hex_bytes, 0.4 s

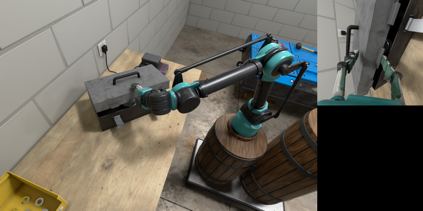R -61 624 594, -42 58 70, 28 82 -50, 70. Camera 824, 6 76 64, 100 -8 0

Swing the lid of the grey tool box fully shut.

80099A8AD8F18437FA66D
